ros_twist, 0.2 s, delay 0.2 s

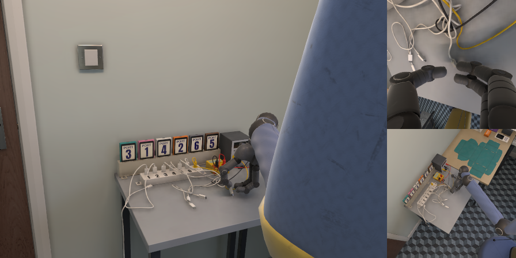R 695 -505 33, 21 33 -92, -47 -79 -39, 16, tips 0 -21 158, 15 18 160, -15 16 160. Base. Camera 47 349 602, 67 -67 -31, -69 -72 4

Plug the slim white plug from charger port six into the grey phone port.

twist: {linear: {x: -0.009, y: 0.003, z: 0.013}, angular: {x: -0.57, y: 0.25, z: 0.63}}
gripper: {position: 0.020}
thumb: {thumb_x: 0.000, thumb_y: 0.000, thumb_z: 0.000}
index: {index_x: 0.000, index_y: 0.000, index_z: 0.000}
middle: {middle_x: 0.000, middle_y: 0.000, middle_z: 0.000}
cmd_vel: {linear: {x: 0.000, y: 0.000}, angular: {z: 0.00}}
